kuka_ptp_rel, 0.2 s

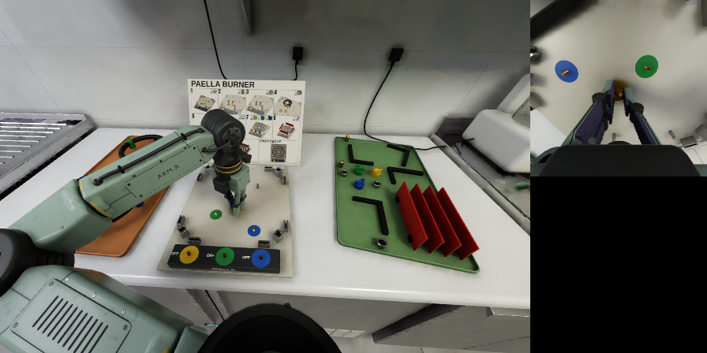R joints -79 96 74 125 -104 -99 159, 593 109 39, 1 0 -100, 44 90 1, 14. Torso joints 615. Base. Head 3 43. Camera 239 4 488, 73 4 -68, 5 -100 0

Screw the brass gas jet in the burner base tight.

PTP_REL {A1 0.14, A2 0.02, A3 0.05, A4 -0.20, A5 -0.09, A6 -0.10, A7 0.10}
GRIP(0.0)
